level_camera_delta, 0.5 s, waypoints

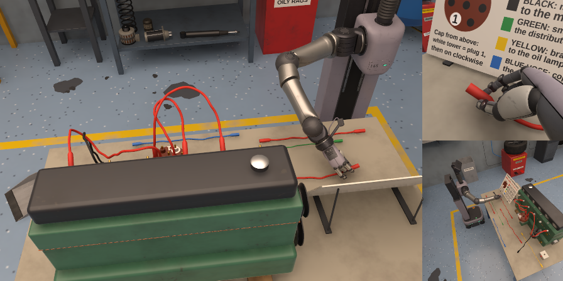R 454 1070 873, 65 76 5, 8 0 -100, 0, tips 17 33 104, 19 55 106, 4 29 64, -11 66 102. Base. Camera 1102, -3 72 69, 100 4 0

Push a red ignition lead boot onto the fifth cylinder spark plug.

R501486499504500450500t501508497i499492498m500500500r500500500 B500500500
